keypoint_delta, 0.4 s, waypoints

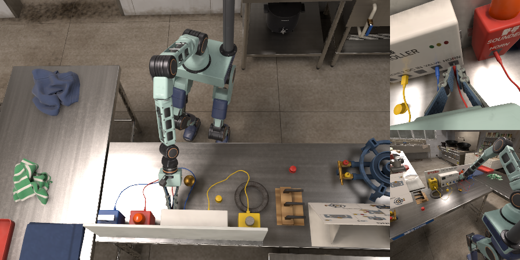R -223 1690 443, -3 74 -67, -100 0 4, 9. Base. Camera 1758, -6 90 44, 100 7 0

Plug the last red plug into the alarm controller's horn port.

R501499495490500501509500500 B500500500
